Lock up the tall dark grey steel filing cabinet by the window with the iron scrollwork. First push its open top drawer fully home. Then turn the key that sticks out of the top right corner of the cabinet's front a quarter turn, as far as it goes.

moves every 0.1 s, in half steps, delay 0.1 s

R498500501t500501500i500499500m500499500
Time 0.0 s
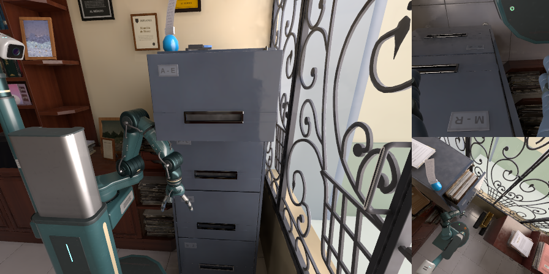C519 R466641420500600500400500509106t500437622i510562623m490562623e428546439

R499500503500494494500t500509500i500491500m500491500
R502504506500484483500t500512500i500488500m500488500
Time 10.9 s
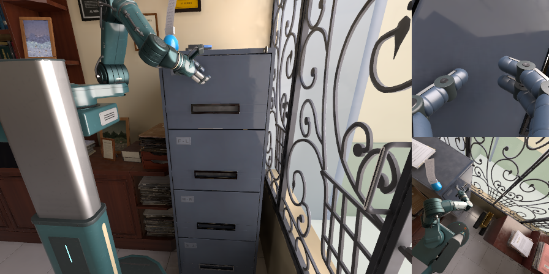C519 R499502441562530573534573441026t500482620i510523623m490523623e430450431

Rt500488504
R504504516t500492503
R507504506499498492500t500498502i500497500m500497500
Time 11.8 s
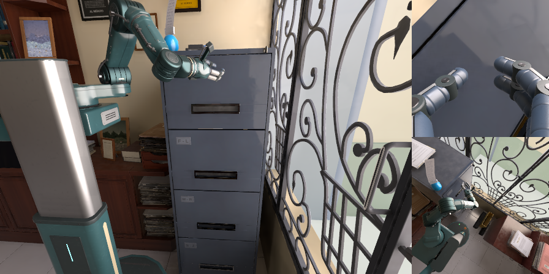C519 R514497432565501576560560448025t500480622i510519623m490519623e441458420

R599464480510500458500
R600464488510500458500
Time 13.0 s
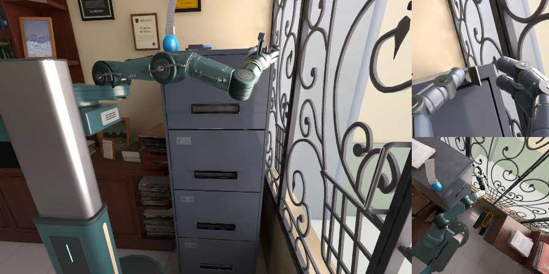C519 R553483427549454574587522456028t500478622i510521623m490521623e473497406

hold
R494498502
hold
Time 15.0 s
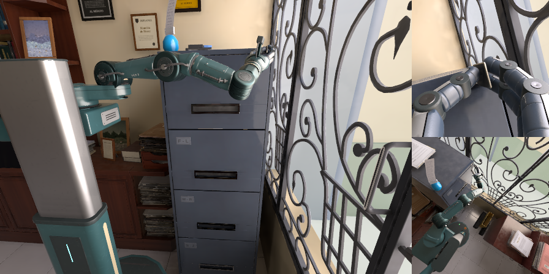C519 R554483435549453573587522456001t500493623i510509624m490509624e473496412

Rt500528478i500475485m500475485
Ri500475485m500475485
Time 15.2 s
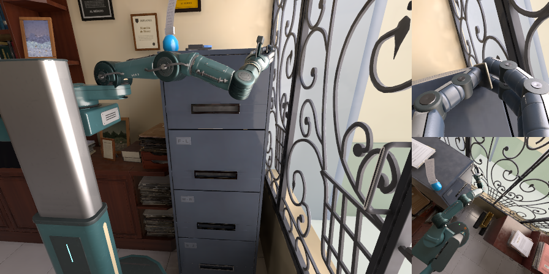C519 R554483435549453573587522456000t500496621i510508623m490508623e473496412

R495500504i500475485m500475485
Rt500525482
hold
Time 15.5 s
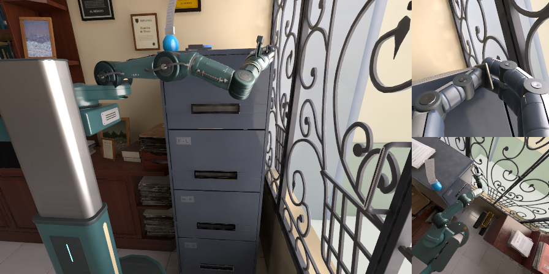C519 R554483436549453573587522456000t500497620i510508623m490508623e473496412

hold
R495500504500498513500
R494498502502496529500
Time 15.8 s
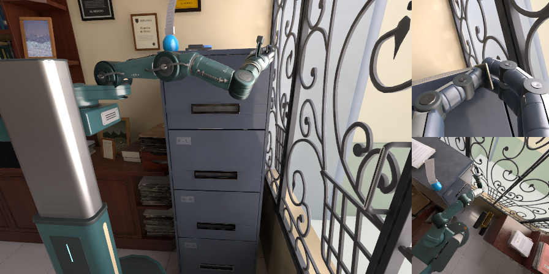C519 R554483436549453573587522456000t500497620i510508623m490508623e473496412

R494498502505492543500
R494496502507490553500
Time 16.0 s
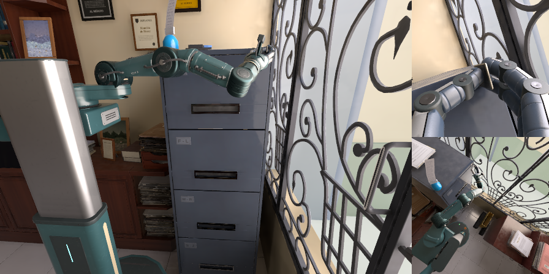C519 R554483435552457574585531458000t500497620i510507623m490508623e472491413

R494496502507492559500
R494496502510492560500
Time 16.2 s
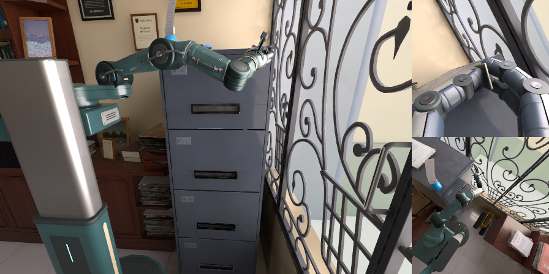C519 R555483435557466575579548462000t500497620i510507622m490508623e470485413

R495496504512492560500
R495496504512492560500
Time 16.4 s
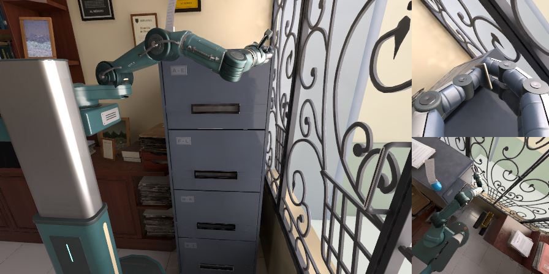C519 R555483435562477575567566466000t500496620i510507622m490508623e468479413

R494496502513492559500
R495496504513494559500
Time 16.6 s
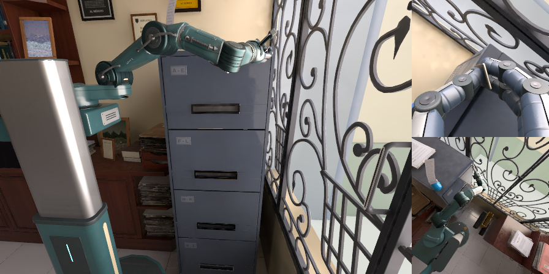C519 R555483435563488577551581471000t500496620i510507622m490508623e466475413

R495496504513496559500
R495496504515496556500
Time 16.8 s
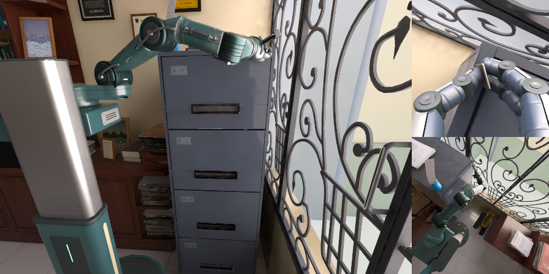C519 R555482435563498578532592476000t500496620i510506622m490508623e465473412

R493496505513498553500
R493496505511498547500t500525482i500477486m500474484
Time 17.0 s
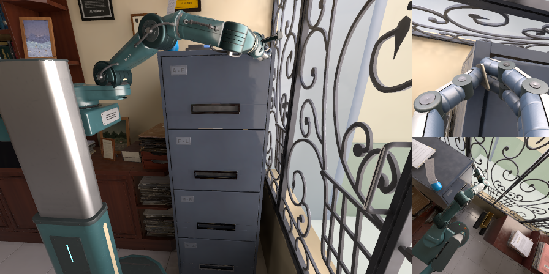C519 R555482435561508579512598481000t500496620i510506622m490508623e466472410

R493496505509498535500
R493498505506500523500
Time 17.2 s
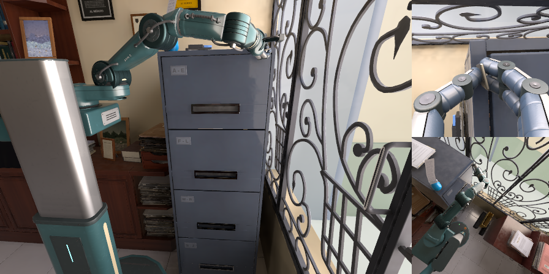C519 R555482435559516579494599485000t500496621i510506622m490508623e466472409

R493498505505500513500
hold
